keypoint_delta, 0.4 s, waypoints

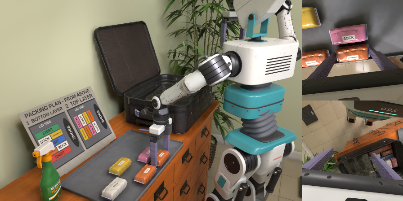R 445 235 1544, 0 100 0, -86 0 -51, 128. L 39 655 1056, 0 100 0, 46 0 89, 111. Base. Camera 687, 0 35 94, 100 0 0

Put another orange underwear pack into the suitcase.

R500500500 L499437520503499488501500511 B500500500
